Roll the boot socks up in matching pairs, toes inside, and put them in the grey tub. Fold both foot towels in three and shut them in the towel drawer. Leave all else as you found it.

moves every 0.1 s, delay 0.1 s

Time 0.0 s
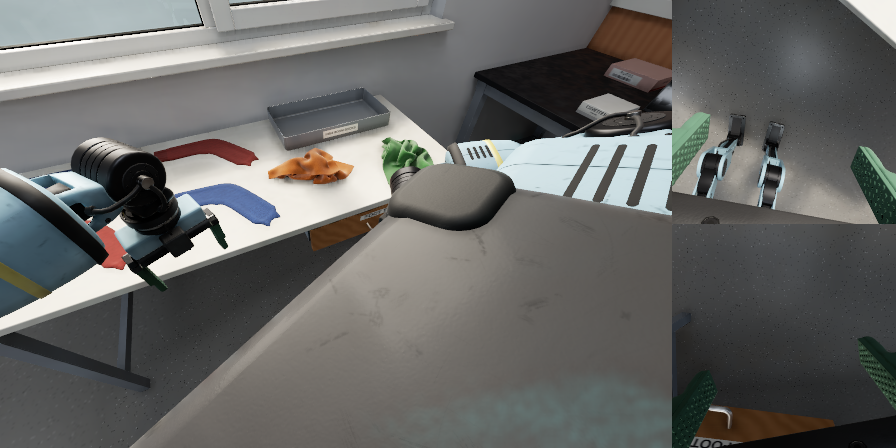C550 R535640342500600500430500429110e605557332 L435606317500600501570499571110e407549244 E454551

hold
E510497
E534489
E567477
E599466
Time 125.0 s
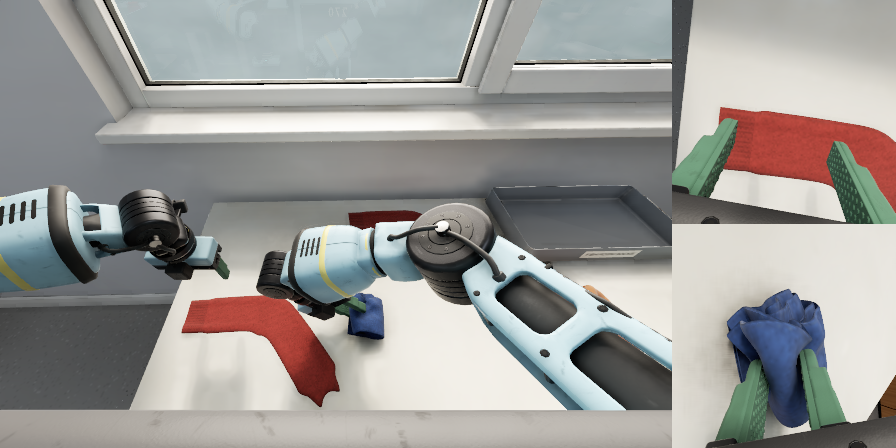C548 R513644317572570499570428499025e536565299 L430626330501598518600500498070e371553275 E500548

R502498500
hold
R499498500
R496498500
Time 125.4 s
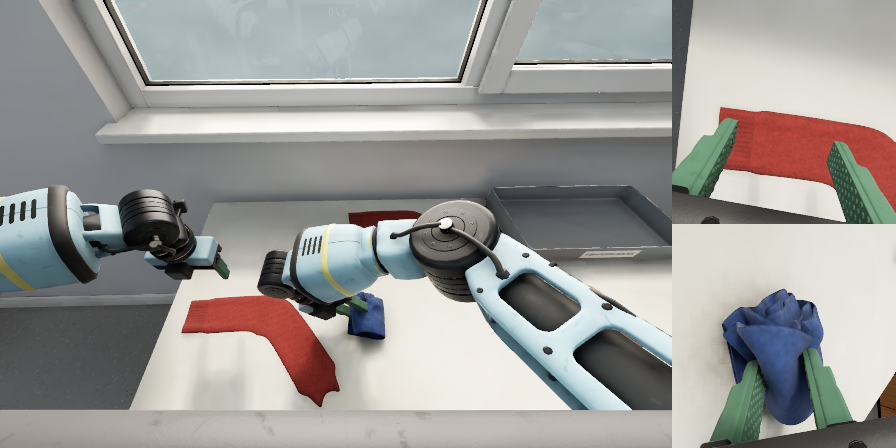C548 R514644317572570499570428499030e537565299 L430626330501598518600500498070e371553275 E500548

R494498501
R494499500
R494499500
R494498500500500500504
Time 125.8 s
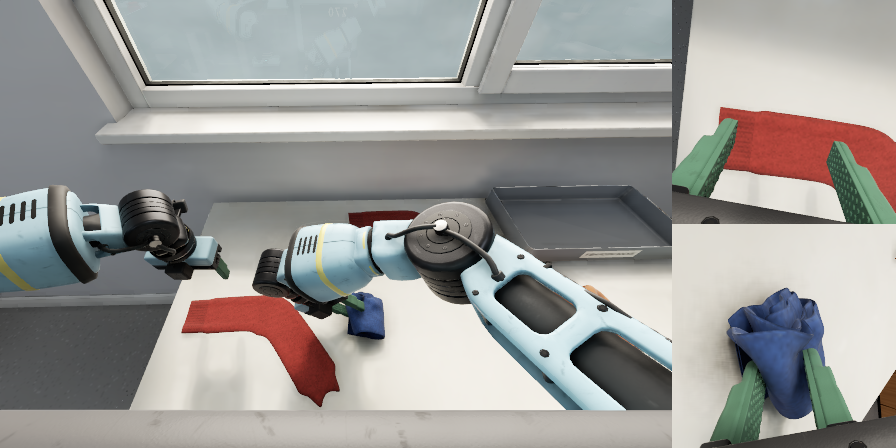C548 R511643317572570499570428499030e535565299 L430626330501598518600500498070e371553275 E500548

R495495500500500504500
R496492500500500508509
R497490501500500509500
R497490500500500509505
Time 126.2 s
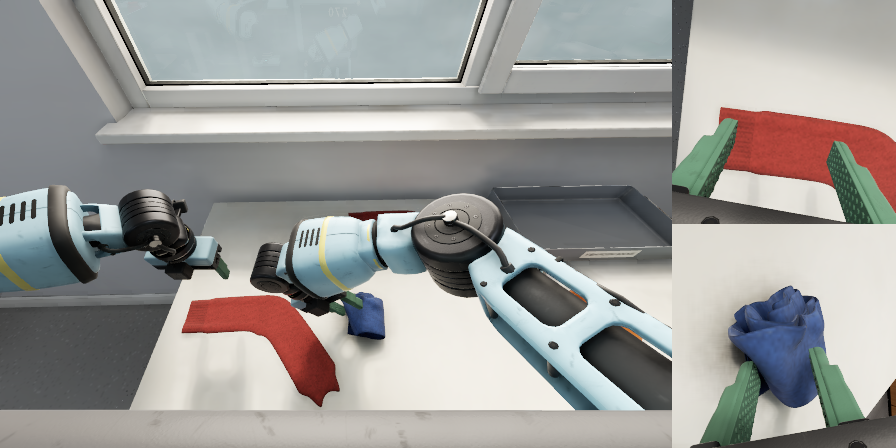C548 R509640317566575499575434499039e537563300 L430626330501598518600500498070e371553275 E500548

R496489500500500509500
R497490500500500510509
R501492501499500512500e525486508
R506494501499501514509
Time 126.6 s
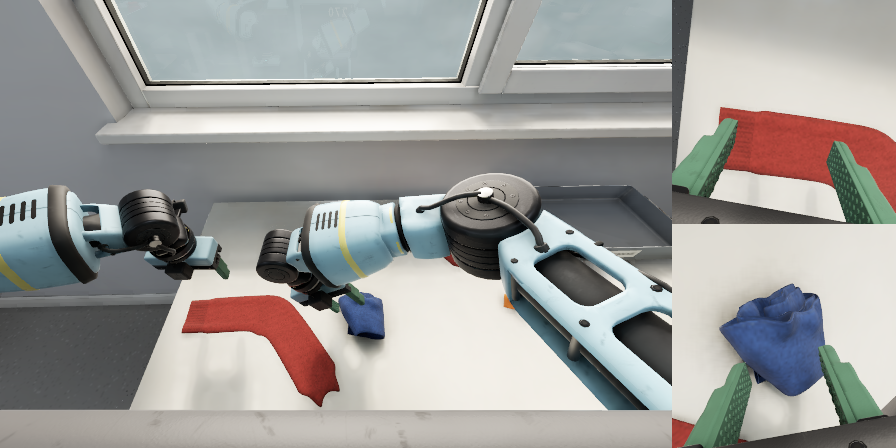C548 R508636317552585499585448499053e548556304 L430626330501598518600500498070e371553275 E500548

R507494501500501515500
R506494501500500516509
R507494501500500516500
R507495500500500516509
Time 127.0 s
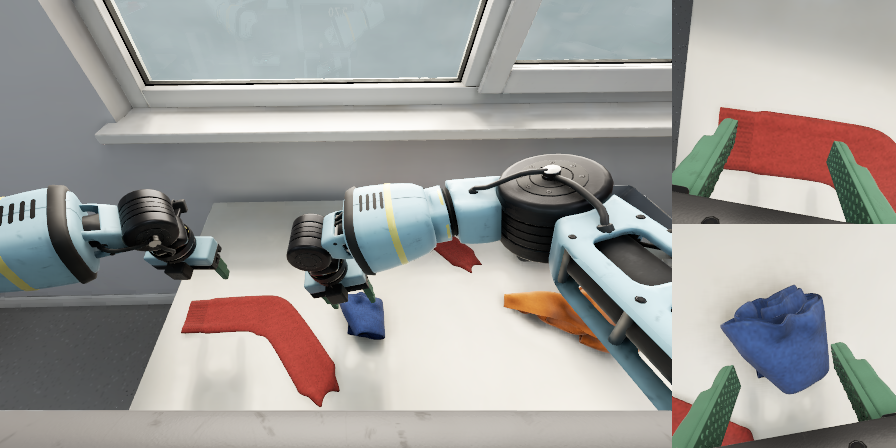C548 R511633318534594499594466499071e560553306 L430626330501598518600500498070e371553275 E500548

R506495501500500516500
R506494501500500515510
R506493501499500515500
R506493501500501515500
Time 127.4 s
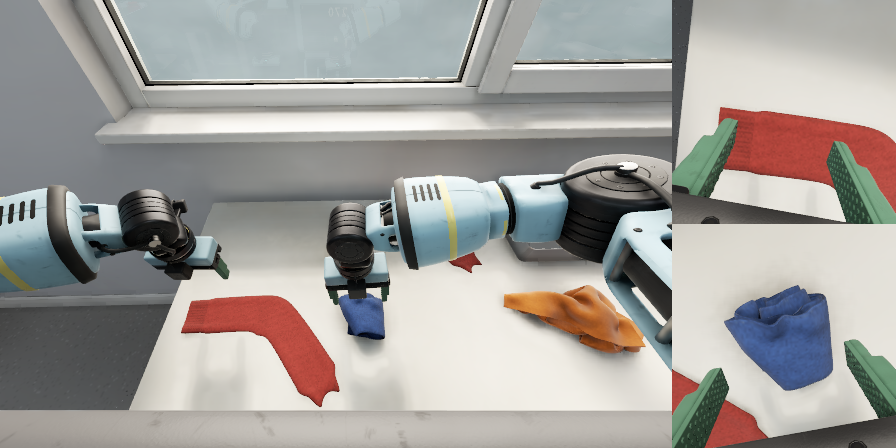C548 R514630318508600500600492499090e581552303 L430626330501598518600500498070e371553275 E500548

R504496501500501510500e522498494
hold
hold
hold
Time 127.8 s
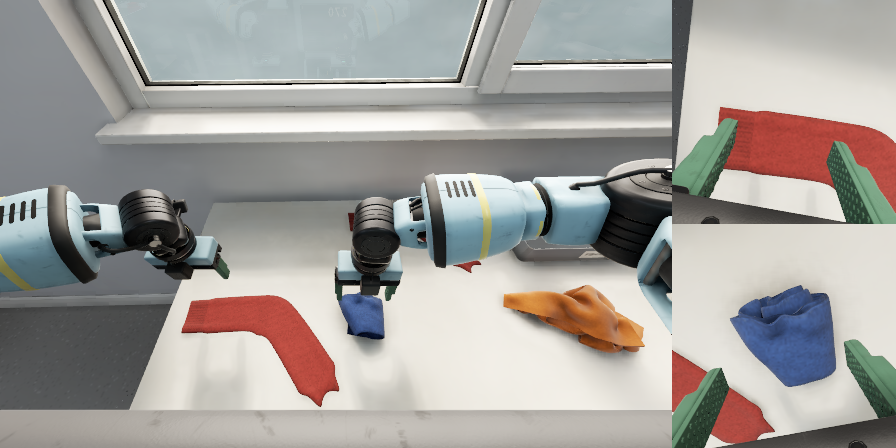C548 R515630319499600500600501498090e587552302 L430626330501598518600500498070e371553275 E500548

hold
hold
R502508497500500500505
R503516495500499500510
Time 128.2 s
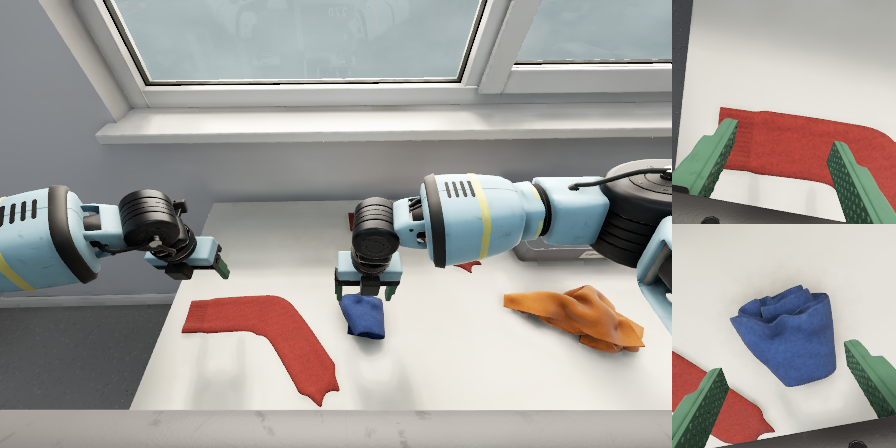C548 R515630318500600500600500498091e587552302 L430626330501598518600500498070e371553275 E500548

R503520495
R503518496500500500506
R503519495
R503519495
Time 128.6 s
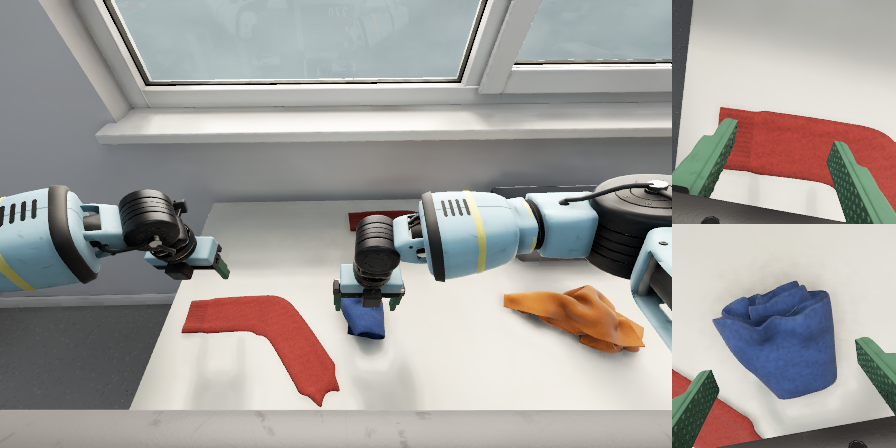C548 R517639316500600500600500499106e587557301 L430626330501598518600500498070e371553275 E500548

R502518496
R501516499
R500516500
R500517500
